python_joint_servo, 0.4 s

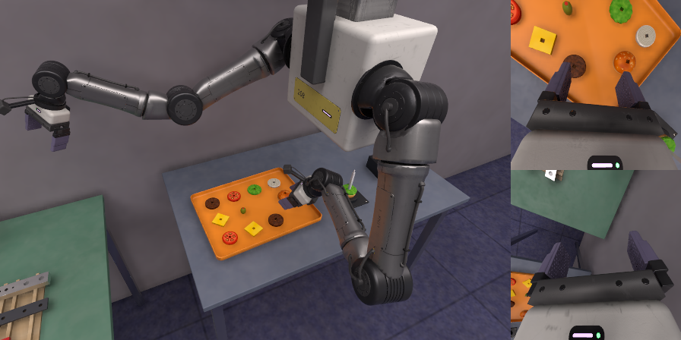R joints 63 0 10 54 -11 -90 136, 768 -290 389, 45 -8 -89, 51 -80 33, 94. L joints 15 27 -105 126 -24 -68 -128, 112 -36 106, 37 -56 -74, -84 -55 0, 73. Torso joints 558. Base. Camera 525 584 846, -32 -70 -64, -91 41 0
right.servo_j([1.104, -0.009, 0.168, 0.943, -0.188, -1.566, 2.365])
right.gripper.move(0.094)
left.servo_j([0.270, 0.475, -1.831, 2.204, -0.412, -1.194, -2.234])
left.gripper.move(0.073)
torso.move(0.558)
base.move(0.000, 0.000, 0.000)

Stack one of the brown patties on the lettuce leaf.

right.servo_j([1.105, -0.009, 0.169, 0.942, -0.188, -1.566, 2.365])
left.servo_j([0.316, 0.475, -1.770, 2.056, -0.374, -1.058, -2.164])
